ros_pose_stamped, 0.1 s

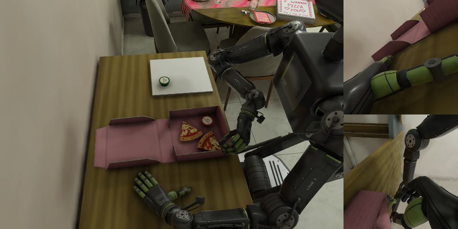R 330 139 886, 79 24 -57, -18 97 17, 31, tips 15 24 125, 21 70 125, 4 70 126, -12 71 121, -28 73 109. L 596 279 757, 23 -27 -94, -55 76 -35, 96, tips 122 -1 37, 27 -144 97, 4 -154 102, -18 -144 99, -39 -121 88. Base. Camera 554 612 1683, -2 -62 -78, -100 2 1
right_pose: {position: {x: 0.3298, y: 0.1391, z: 0.8862}, orientation: {x: -0.040, y: 0.884, z: 0.118, w: 0.450}}
right_gripper: {position: 0.0312}
right_thumb: {thumb_x: 0.0153, thumb_y: 0.0237, thumb_z: 0.1247}
right_index: {index_x: 0.0208, index_y: 0.0703, index_z: 0.1252}
right_middle: {middle_x: 0.0044, middle_y: 0.0697, middle_z: 0.1255}
right_ring: {ring_x: -0.0123, ring_y: 0.0706, ring_z: 0.1214}
right_little: {little_x: -0.0275, little_y: 0.0729, little_z: 0.1091}
left_pose: {position: {x: 0.5965, y: 0.2787, z: 0.7573}, orientation: {x: -0.305, y: 0.935, z: -0.164, w: 0.070}}
left_gripper: {position: 0.0960}
left_thumb: {thumb_x: 0.1217, thumb_y: -0.0006, thumb_z: 0.0371}
left_index: {index_x: 0.0265, index_y: -0.1436, index_z: 0.0967}
left_middle: {middle_x: 0.0043, middle_y: -0.1536, middle_z: 0.1019}
left_ring: {ring_x: -0.0179, ring_y: -0.1436, ring_z: 0.0992}
left_little: {little_x: -0.0391, little_y: -0.1206, little_z: 0.0878}
base: {forward: 0.0000, left: 0.0000, turn_left: 0.000}

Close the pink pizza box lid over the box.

right_pose: {position: {x: 0.3299, y: 0.1393, z: 0.8856}, orientation: {x: -0.040, y: 0.885, z: 0.118, w: 0.449}}
right_gripper: {position: 0.0297}
right_thumb: {thumb_x: 0.0153, thumb_y: 0.0268, thumb_z: 0.1247}
right_index: {index_x: 0.0208, index_y: 0.0683, index_z: 0.1252}
right_middle: {middle_x: 0.0044, middle_y: 0.0671, middle_z: 0.1256}
right_ring: {ring_x: -0.0123, ring_y: 0.0680, ring_z: 0.1214}
right_little: {little_x: -0.0275, little_y: 0.0703, little_z: 0.1090}
left_pose: {position: {x: 0.5965, y: 0.2787, z: 0.7573}, orientation: {x: -0.304, y: 0.936, z: -0.164, w: 0.070}}
left_thumb: {thumb_x: 0.1212, thumb_y: 0.0012, thumb_z: 0.0353}
left_index: {index_x: 0.0266, index_y: -0.1431, index_z: 0.0973}
left_middle: {middle_x: 0.0040, middle_y: -0.1538, middle_z: 0.1015}
left_ring: {ring_x: -0.0180, ring_y: -0.1437, ring_z: 0.0991}
left_little: {little_x: -0.0390, little_y: -0.1207, little_z: 0.0877}
